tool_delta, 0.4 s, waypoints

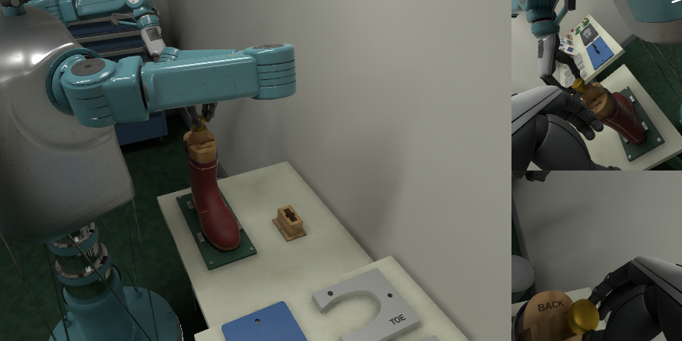R -141 581 961, 1 100 1, 50 -1 86, 21, tips 8 29 123, 22 68 125, 4 62 123. L -286 542 1144, 1 100 0, -56 0 83, 48, tips 15 -16 125, 21 -79 125, 4 -78 125. Base. Camera 924, 1 62 79, 100 -1 0

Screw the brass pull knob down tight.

R505498501501500500485t501501499i500499500m500500500 L507509501504504495507t500504500i500497501m500496501 B500500500
